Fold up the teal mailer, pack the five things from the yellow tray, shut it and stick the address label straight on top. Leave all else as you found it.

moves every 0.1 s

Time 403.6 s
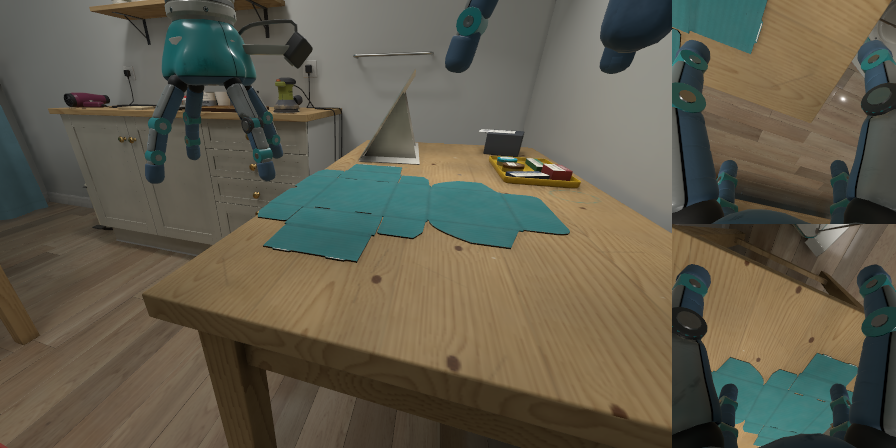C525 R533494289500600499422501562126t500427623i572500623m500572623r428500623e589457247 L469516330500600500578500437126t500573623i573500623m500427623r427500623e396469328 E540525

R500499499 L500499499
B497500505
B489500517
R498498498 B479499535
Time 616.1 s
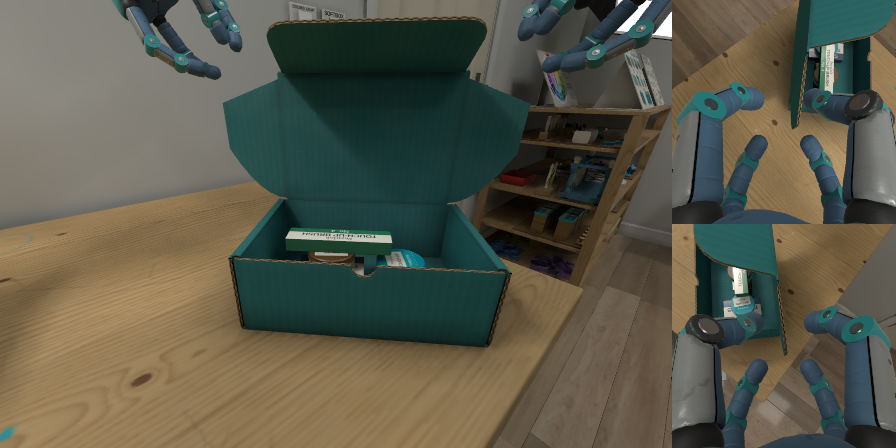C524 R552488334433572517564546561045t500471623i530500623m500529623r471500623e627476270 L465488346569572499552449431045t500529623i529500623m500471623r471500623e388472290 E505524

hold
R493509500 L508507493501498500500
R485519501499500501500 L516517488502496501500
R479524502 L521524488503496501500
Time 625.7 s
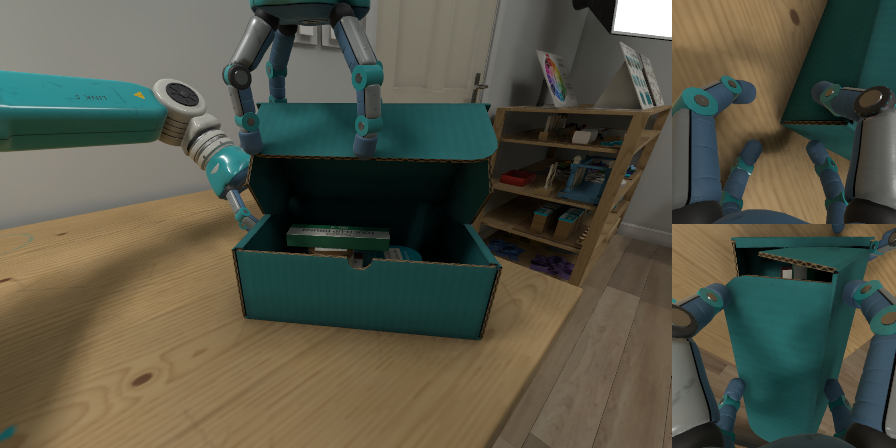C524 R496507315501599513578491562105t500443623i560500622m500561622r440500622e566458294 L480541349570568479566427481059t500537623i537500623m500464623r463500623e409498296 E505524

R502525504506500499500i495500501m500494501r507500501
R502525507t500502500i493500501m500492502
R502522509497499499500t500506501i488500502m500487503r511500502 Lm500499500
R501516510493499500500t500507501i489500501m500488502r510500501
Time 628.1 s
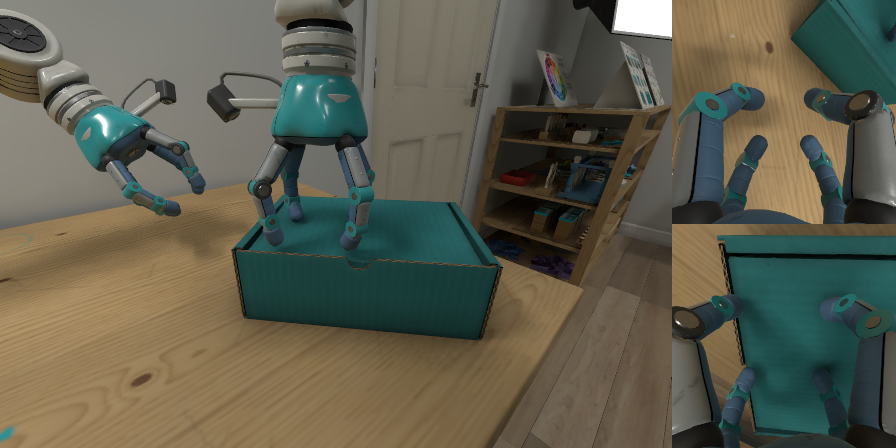C524 R496528315499600492578506563083t500450623i545500624m500546623r453500624e565473295 L447528339568574503573433488045t500530623i529500623m500471623r471500623e376490278 E505524

Ri518500499m500516500 L453480480506490503500
Ri516500498m500516499 L453481481506489503500
Ri513500498m500516499 L454482481505489503500
Ri507500499m500517499 L454481481505490504500
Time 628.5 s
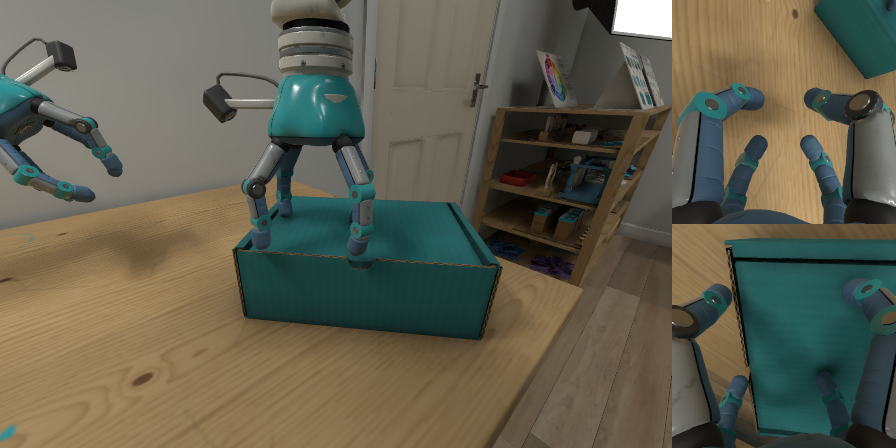C524 R496528314499600491577506563093t500443623i562500622m500550623r444500623e564473295 L427520331562576520578438495045t500530623i529500623m500471623r471500623e361479259 E505524

Ri498500500m500518498 L454481481506490504500
Ri494500501m500519498 L454481481506490503500
Rm500520498 L454482481506489503500
Ri496500501m500518498 L455481481506490503500
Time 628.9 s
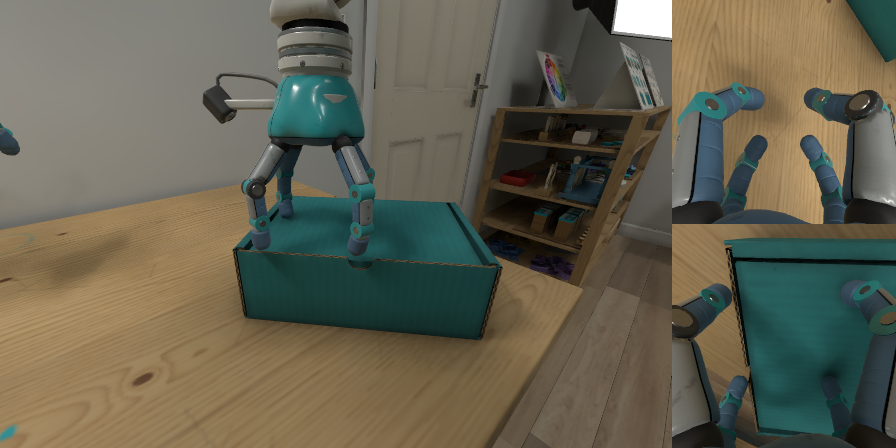C524 R496528314499600491578506563103t500443623i560500623m500559623r444500623e564473295 L407513323554576536581442502045t500530623i529500623m500471623r471500623e356459239 E505524

Ri496500501 L455481481506490503500e516434464
Rm500510498 L454481482506489504500
Ri495500501m500503499 L453480482506489503500
Rm500498500 L453481481506490503500
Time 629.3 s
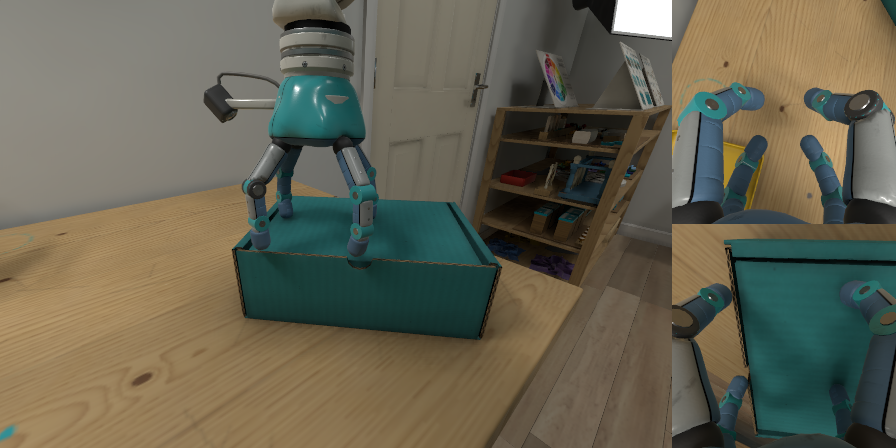C524 R496528314498600492577507563113t500443623i559500623m500570621r444500623e565473295 L386505315543575551583445510045t500530623i529500623m500471623r471500623e363435224 E505524

Ri495500501m500495501 L454482481506490503500
Ri494500501m500492502 L457483482505490503500
Rm500490502 L465486485504491503500
Ri494500501m500488502 L475490490503494502500
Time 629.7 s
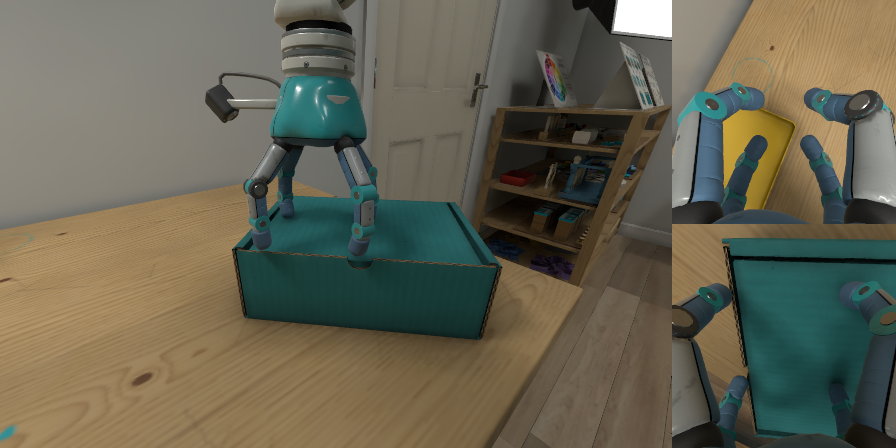C524 R496528315498600492577507563111t500443623i559500622m500568621r444500623e565473295 L369499308532572561584448518045t500530623i529500623m500471623r471500623e368428213 E505524

Ri493500502m500486503 L488494495
Rm500485503
Rm500485503
Ri493500501m500485502
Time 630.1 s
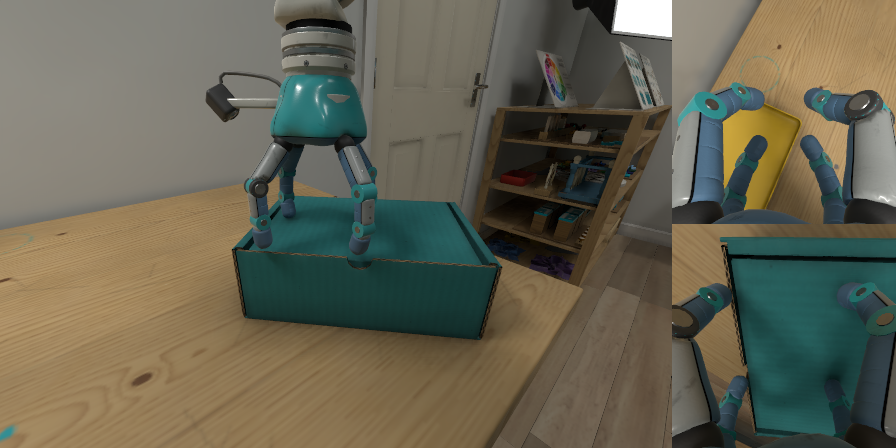C524 R496528315498600492577506563106t500443623i557500623m500562622r444500623e565473295 L368498307531572562584448518045t500530623i529500623m500471623r471500623e369428211 E505524

Rm500485502 L500500500
Rm500485502
L498500500500499501500
Rm500486502 L492504499499496502500
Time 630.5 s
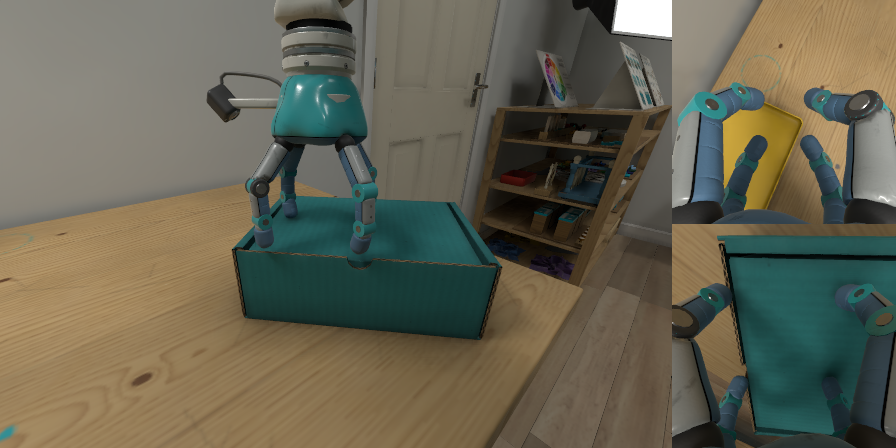C524 R496528315499600492578506563102t500443623i556500623m500558623r444500623e565473295 L367499307530572562584449519045t500530623i529500623m500471623r471500623e369428211 E505524

L481511497498491503500
L469517494497485505500e499501501
Ri496500501m500487501 L457522490496481507500e499501502
Rm500487501 L448524485496477509500e500500504
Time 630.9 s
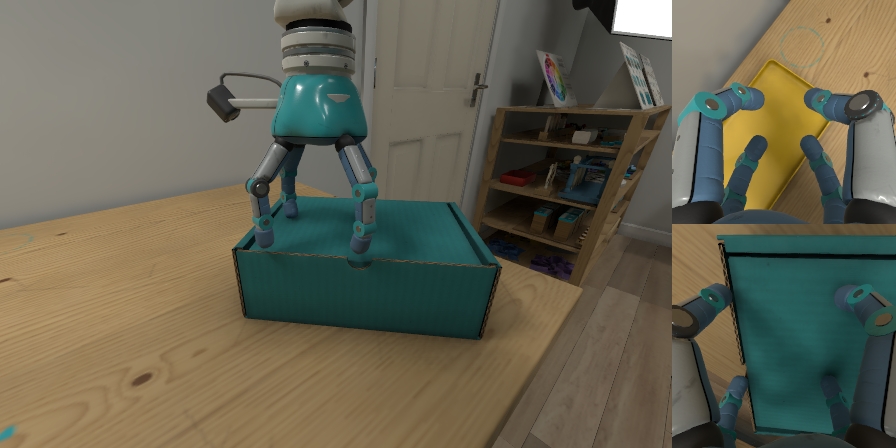C524 R496528315499600492578505563100t500443623i555500623m500556623r444500623e565473295 L352507303509577563580457541045t500530623i529500623m500471623r471500623e369428212 E505524

Ri497500501 L440525479497474511500e500499505
Ri497500500 L436522474500473512500e500498506
L435517469503474514500e501498507
Ri498500500m500491501 L437511465506476514500e501498507
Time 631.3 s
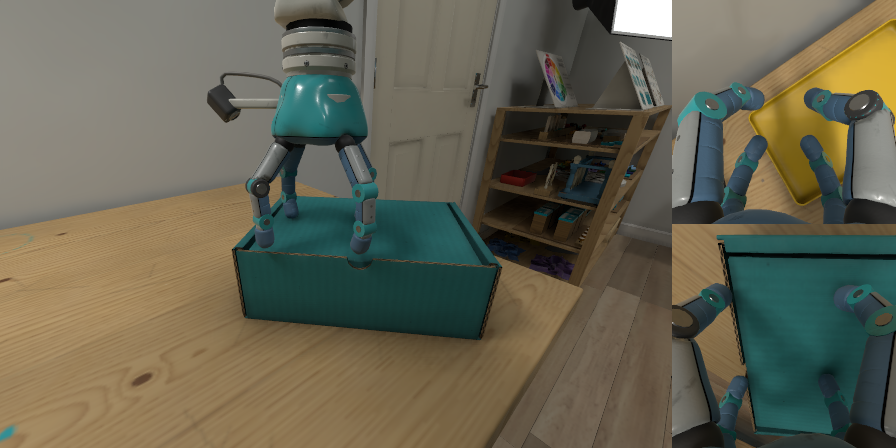C524 R496528315499600492578505563097t500443623i555500623m500554623r444500623e565473295 L324516291471575560565470569045t500530623i529500623m500471623r471500623e369427214 E505524

Rm500492501 L443504464509480514500e501498507
L451498463512484512500e501498508
Ri499500500m500493501 L461495463513489509500e501498508
Rm500494501 L474492466514495506500e500498508
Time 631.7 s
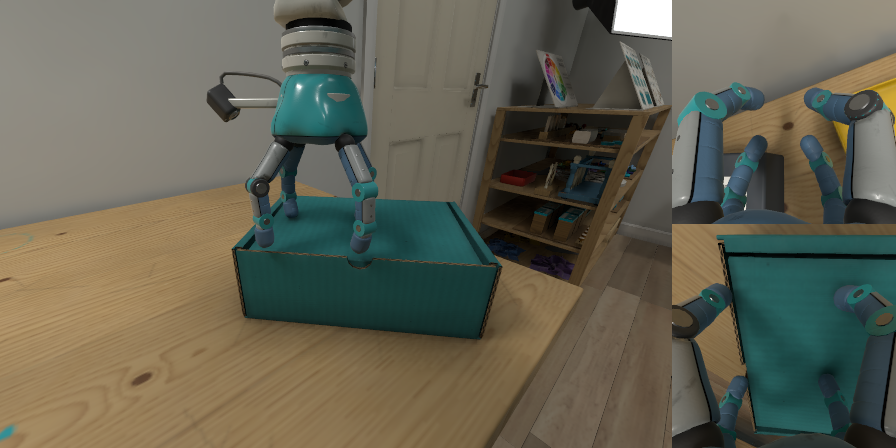C524 R496528315499600492578505563097t500443623i555500623m500554623r444500623e565473295 L304515275448558563555466576045t500530623i529500623m500471623r471500623e369427216 E505524

L485491469514500502500e500499507
Ri500500501m500495501 L496492471513503497500e500500506
L504494474511505493500e500500505
R500504498i501500501m500496502 L509495476509506491500e500500505
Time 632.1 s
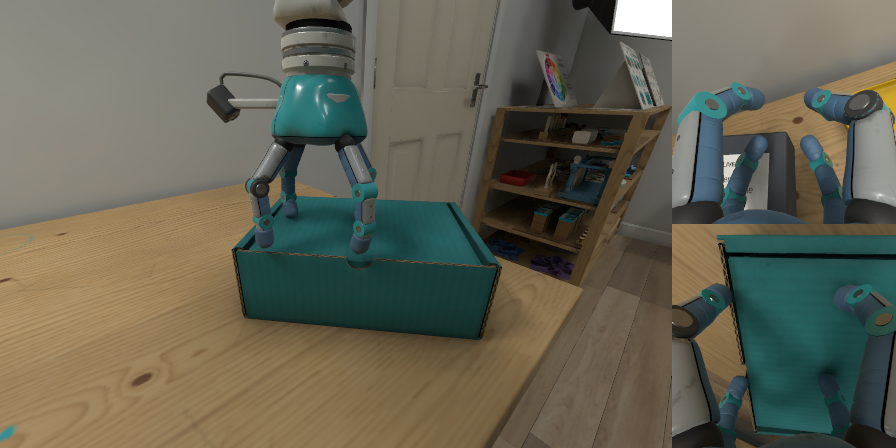C524 R496528315499600492578505563097t500443623i555500623m500554623r444500623e565473295 L304512264454548575556450566045t500530623i529500623m500471623r471500623e369427219 E505524

L513496478506506489500e500500504
Rm500497501 L514497481504506489500e500500503
Ri502500500 L512497484503505490500e500500502
Rm500498501 L510498488502503492500e499501502
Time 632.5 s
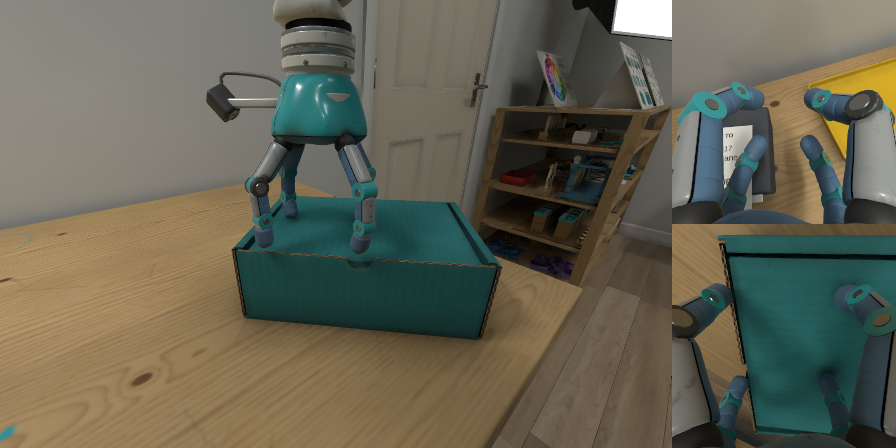C524 R496528315499600492578505563098t500443623i555500624m500554624r444500623e565473295 L310511256468549581552438558045t500530623i529500623m500471623r471500623e369426220 E505524

Ri502500499 L506499493501502495500
Rm500499501
Ri502500499
Ri501500500m500499501
Rm500499500
R501503499t500504500i496500500m500497500r504500500 L500499499
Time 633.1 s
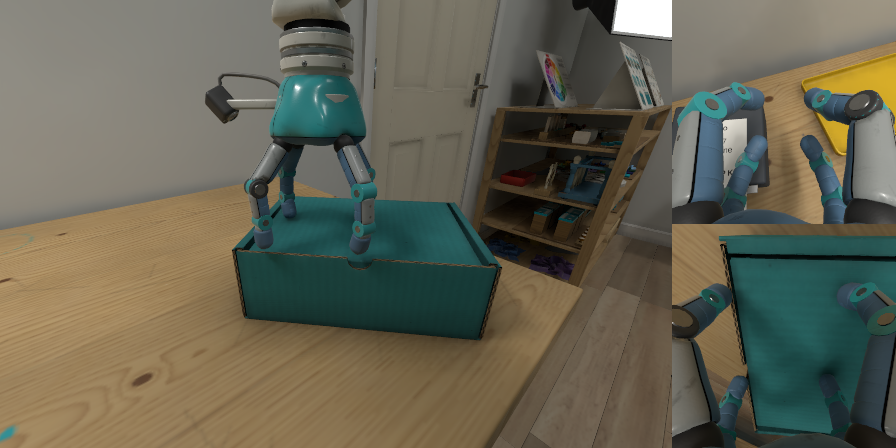C524 R496528315500600492578505563098t500443623i557500623m500555623r444500623e564473295 L311511255470549582551436557045t500530623i529500623m500471623r471500623e369427221 E505524

R503493499t500512500i488500500m500489500r513500500 L498502490
R506481500498500504500t500512500i487500500m500488500 L495507480501500499500
R522477506501501512500i488500500m500488500r513500500 L492510472
R541484512505501520500t500504500i488500500m500488500r512500500 L491511469501500499500
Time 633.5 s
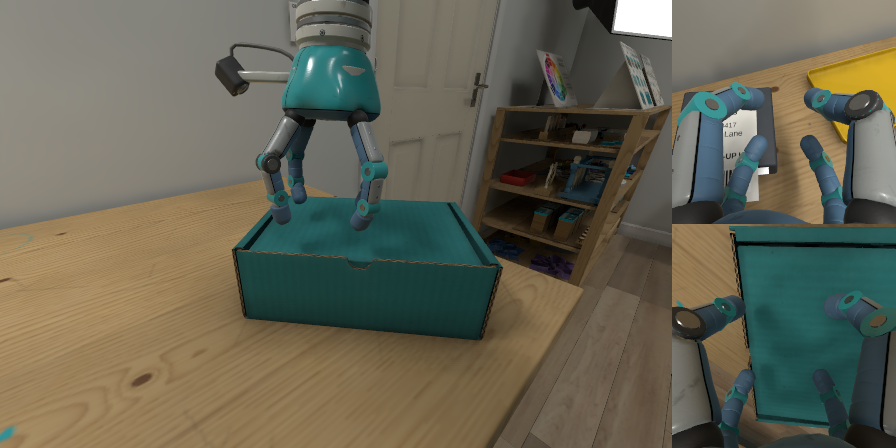C524 R500522316492599492577511563076t500455623i546500623m500544623r456500623e572471295 L309514247471549582551435557045t500530623i529500623m500471623r471500623e366431221 E505524

R554491516507501526500t500503500i488500500m500488500r512500500 L492510468501501500500
R556494516507502527500t500505500i488500500m500488500r511500500 L492511469501501500500
R554495516507502527500t500511500i493500500m500495500r505500500 L490513470501500499500
R552496515507501526500t500512500i495500500m500495500r505500500 L491513472502500499500
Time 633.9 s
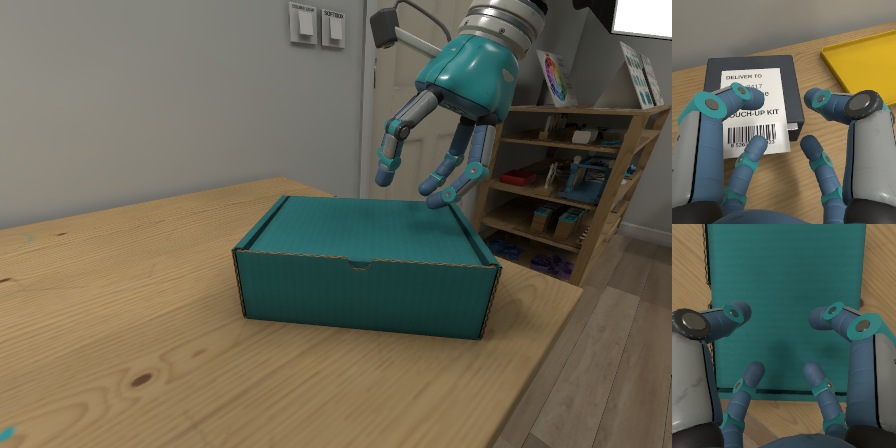C524 R522519323454589502570534563057t500461624i533500623m500532623r468500623e607480285 L306519234472548583551434555045t500530623i529500623m500471623r471500623e360441222 E505524

R545497513506501522500t500503499i495500499m500494499r505500499 L493514479503500501500
R534497510504501517500t500510496i481500494m500481493r519500494 L494516486504500502500
R518498506502500509500t500504499i497500499m500496499r503500499 L494518490505500502500
R507499502t500511498i490500497m500490497r509500497 L495516492505500502500
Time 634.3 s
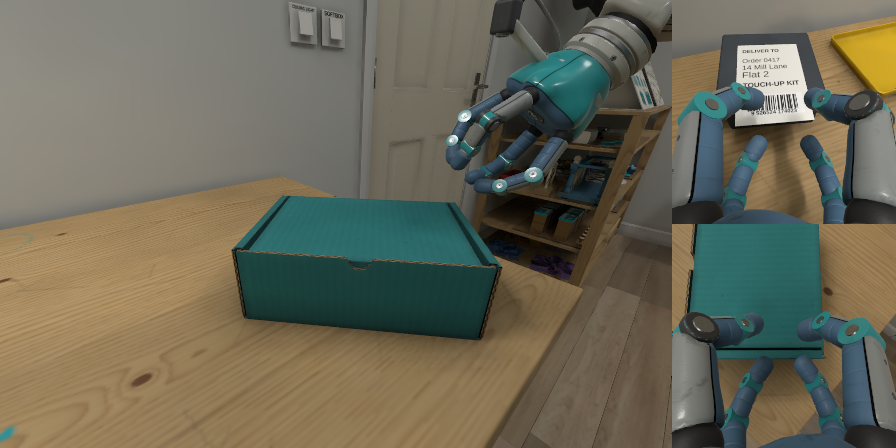C524 R536518328434575507560547565035t500472621i521500620m500520620r480500620e622488273 L303526227472543586552432551045t500530623i529500623m500471623r471500623e354455222 E505524

Rt500497502i506500503m500507503r493500503 L497510496
R500499500500500500500t500497502i507500503m500508503r492500503 L499503498501499501500
R500499500
Rm500505501
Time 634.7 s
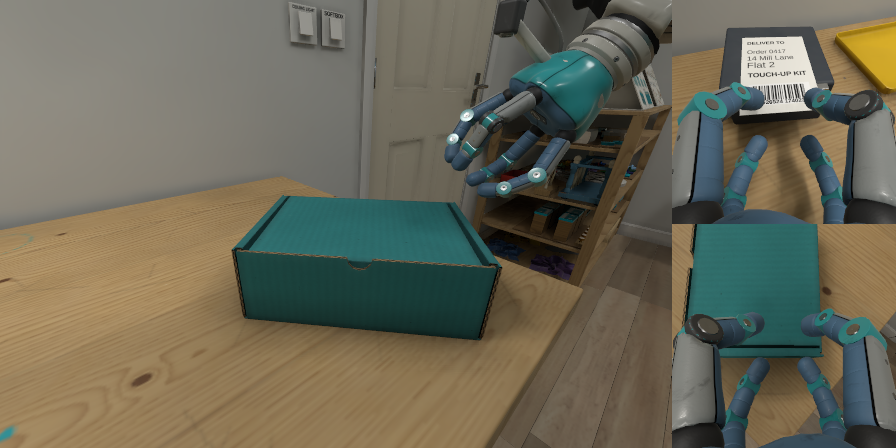C524 R536518328433574507560547565043t500471623i527500623m500527623r472500623e622488273 L302529226470540587553431550045t500530623i529500623m500471623r471500623e353460222 E505524

R499499499i502500500
hold
hold
R499499499
hold
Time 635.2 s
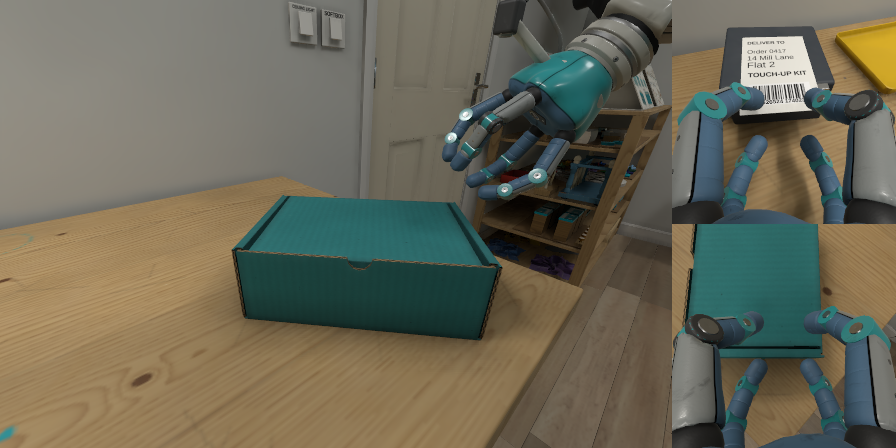C524 R536518328434574507560547565045t500470623i529500623m500529623r471500623e622488273 L302529226470540587553431550045t500530623i529500623m500471623r471500623e353460222 E505524

hold
hold
L499501501501500500500t500494500i495500500m500504500r505500500
L497504503502500501500
L496504507502500501500t500494500i495500500m500504500r505500500
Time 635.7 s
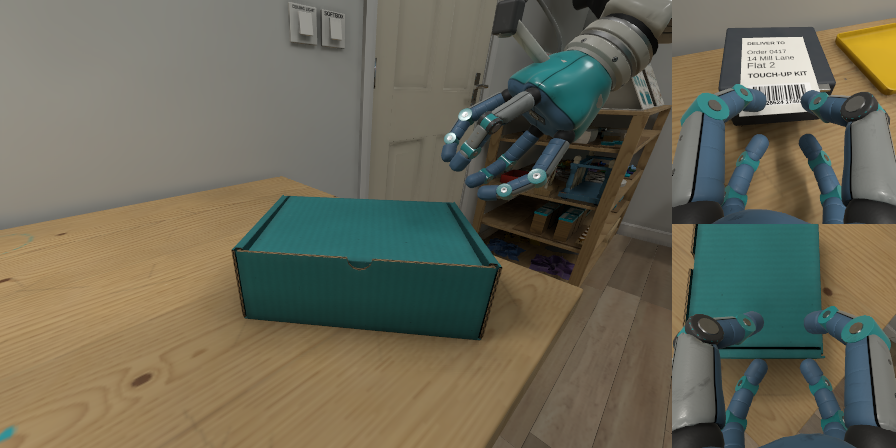C524 R536518328434574507560547565045t500470623i529500623m500529623r471500623e622488273 L301530227470539587553431549039t500525623i526500623m500473623r474500623e353461222 E505524

L495503511502500501500t500494500i495500500m500505500r505500500
L496501512502500501500t500494500i495500500r505500500
L497500510502500501500t500494500i495500500m500505500r505500500
L498499505t500494500i495500500m500505500r505500500
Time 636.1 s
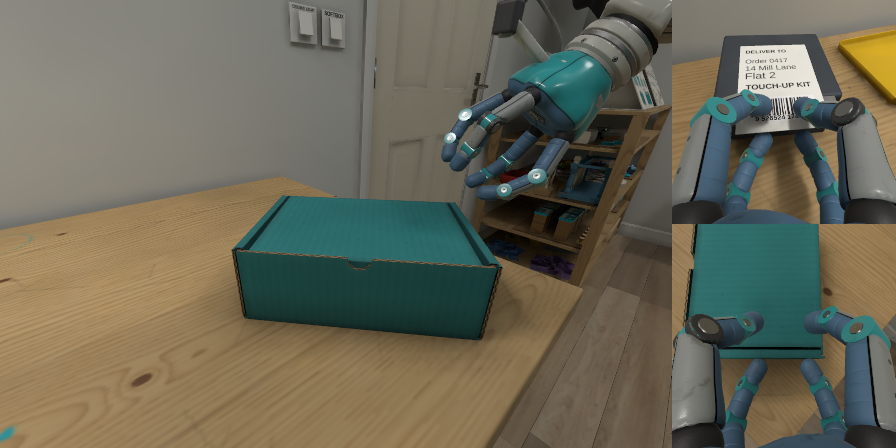C524 R536518328434574507560547565045t500470623i529500623m500529623r471500623e622488273 L300531231470536588554430547027t500518623i521500623m500478623r479500623e353462223 E505524

L499499502t500494500i495500500m500505500r505500500
Lt500494500i495500500m500505500r506500500
Lt500494500i495500500m500505500r506500500
Lt500494500i494500500m500505500r506500500
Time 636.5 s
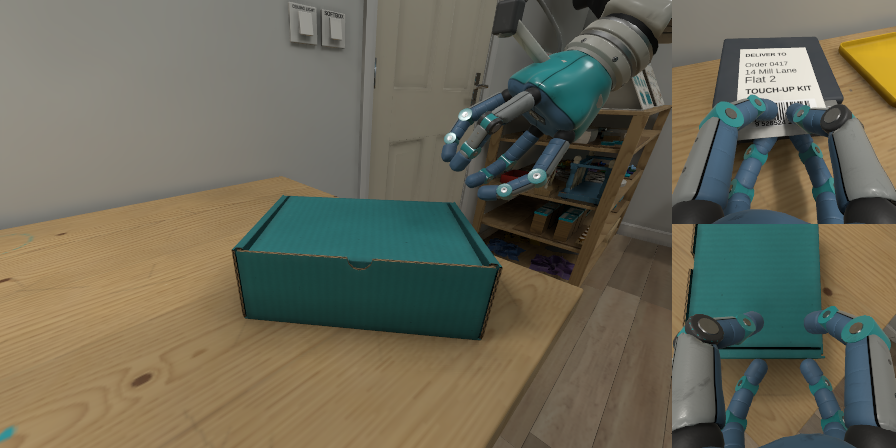C524 R536518328434574507560547565045t500470623i529500623m500529623r471500623e622488273 L299531232469536588555431547014t500511624i515500623m500483623r485500624e353462223 E505524

Lt500494500i494500500m500505500r506500500
Lt500494500i494500500m500505500r506500500
Li494500500m500505500r506500500
Lt500500499i494500499m500505500r501500499
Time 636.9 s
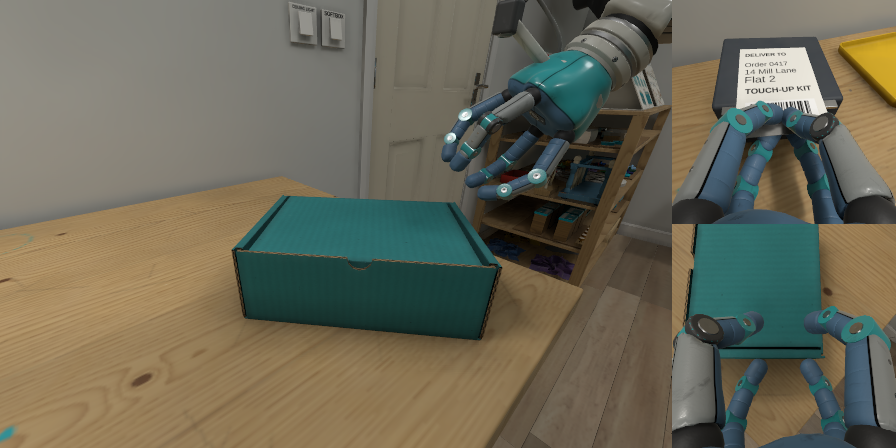C524 R536518328434574507560547565045t500470623i529500623m500529623r471500623e622488273 L299531232470536588555431547004t500506625i510500624m500488624r489500625e353462223 E505524

Li493500499m500506500
Lt500494497i494500497m500504498r508500496
Lt500490496i490500494m500508495r513500494
Lt500487493i485500490m500512491r517500491
